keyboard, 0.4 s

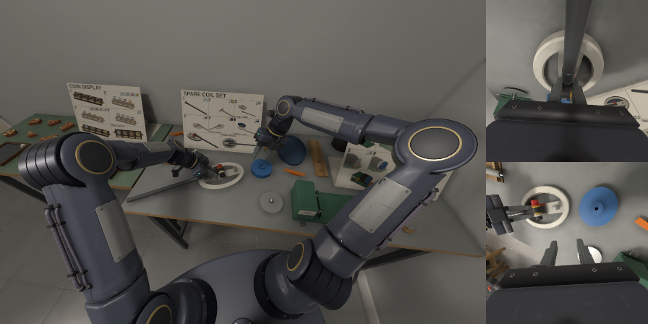R 66 476 442, -36 93 -4, 90 35 24, 38. L -136 604 454, 54 82 18, -32 1 95, 17. Base. Camera 649, 0 76 65, 100 0 0

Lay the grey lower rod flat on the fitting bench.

L> r12 w1 i1 e1 j1 x17
